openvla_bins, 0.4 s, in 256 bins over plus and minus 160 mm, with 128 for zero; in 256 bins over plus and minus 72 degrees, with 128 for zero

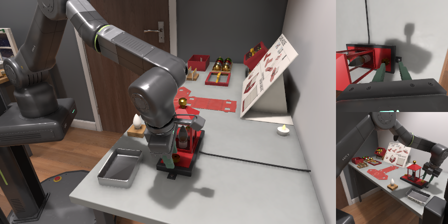R 9 121 592, 19 71 67, -19 70 -69, 37. Base. Camera 451, -4 -88 -47

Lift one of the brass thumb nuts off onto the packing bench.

134 124 142 139 170 165 86 128 128 128
